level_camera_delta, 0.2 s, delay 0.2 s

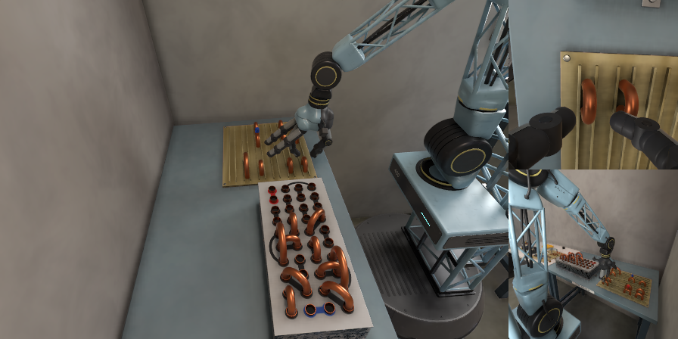R 144 621 784, -13 99 -1, -99 -13 -7, 33, tips 0 -29 176, 30 123 159, 0 27 178, -30 125 157. Base. Camera 694, -3 66 75, 100 5 0

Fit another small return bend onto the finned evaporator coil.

R501522499500500500487t500507500i500503497m500492501r500500500 B500500500
